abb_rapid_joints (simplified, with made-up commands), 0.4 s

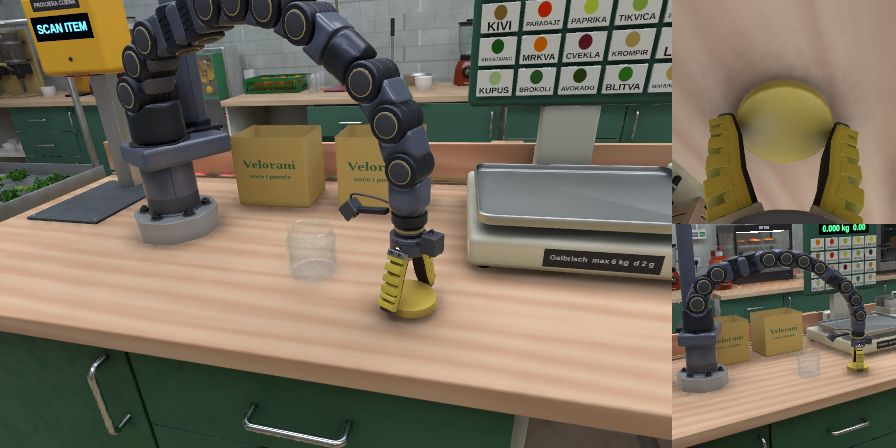R joints -11 26 2 12 -1 18 8, 527 73 26, 0 0 -100, 0 100 0, 61. Camera 814 -336 352, -66 64 -41, 71 70 -6
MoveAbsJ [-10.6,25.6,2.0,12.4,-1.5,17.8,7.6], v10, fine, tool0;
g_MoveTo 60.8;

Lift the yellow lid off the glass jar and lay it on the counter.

MoveAbsJ [-10.6,26.0,2.0,12.3,-1.4,17.5,7.4], v20, fine, tool0;
g_MoveTo 50.7;
